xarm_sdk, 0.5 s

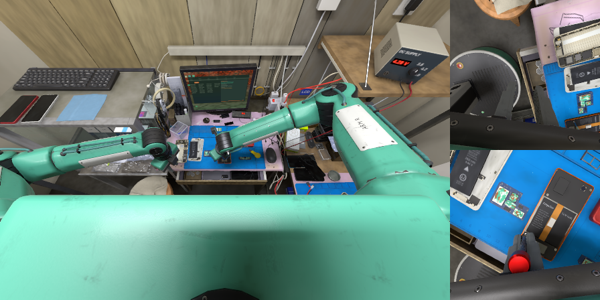R 489 33 63, 23 17 -96, 63 -77 2, 6. L 395 237 136, 0 1 -100, 91 -42 -1, 27. Base. Head 0 60. Camera 121 1 765, 50 0 -87, 0 -100 0
right.set_servo_cartesian([489.2, 32.7, 62.9, 178.9, -16.5, 39.7])
right.set_gripper_position(47)
left.set_servo_cartesian([394.7, 236.9, 135.8, -179.7, -0.3, 65.4])
left.set_gripper_position(207)
base.move(0.0, 0.0, 0.0)
head.move(-0.1, 60.1)

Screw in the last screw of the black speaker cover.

right.set_servo_cartesian([488.5, 35.6, 56.7, 180.0, -16.4, -15.7])
right.set_gripper_position(0)
left.set_servo_cartesian([394.9, 237.0, 135.8, -179.7, -0.3, 65.4])
base.move(0.0, -0.1, 0.0)
